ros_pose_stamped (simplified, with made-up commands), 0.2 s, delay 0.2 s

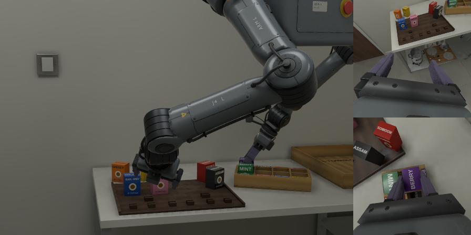R 505 -259 87, 37 40 -84, 74 -68 0, 43. L 146 357 199, 74 -37 -56, -59 -75 -30, 94. Base. Camera -947 981 568, 84 -52 -17, -53 -85 1
right_pose: {position: {x: 0.5050, y: -0.2589, z: 0.0867}, orientation: {x: -0.878, y: -0.386, z: -0.261, w: 0.113}}
right_gripper: {position: 0.0429}
left_pose: {position: {x: 0.1460, y: 0.3572, z: 0.1992}, orientation: {x: 0.808, y: -0.354, z: 0.470, w: 0.023}}
left_gripper: {position: 0.0940}
base: {forward: 0.0000, left: 0.0000, turn_left: 0.000}

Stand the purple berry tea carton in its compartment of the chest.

right_pose: {position: {x: 0.5062, y: -0.2595, z: 0.0781}, orientation: {x: -0.878, y: -0.386, z: -0.261, w: 0.112}}
right_gripper: {position: 0.0580}
left_pose: {position: {x: 0.1461, y: 0.3572, z: 0.1992}, orientation: {x: 0.808, y: -0.354, z: 0.470, w: 0.023}}
base: {forward: 0.0000, left: 0.0001, turn_left: 0.000}
